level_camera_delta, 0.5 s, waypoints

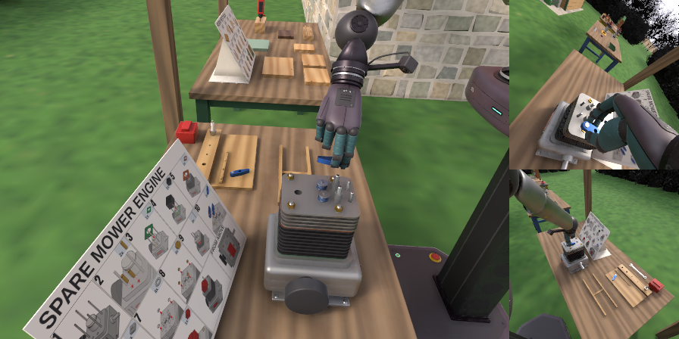R 174 363 541, -2 100 -1, -25 -1 -97, 11, tips 15 33 125, 24 58 126, 7 59 126, -10 43 56, -22 42 51. Base. Camera 628, 1 59 81, 100 -3 0

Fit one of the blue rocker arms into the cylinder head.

R505497465500482499489t501513496i499493498m499494497r500500500l501500500 B500500500
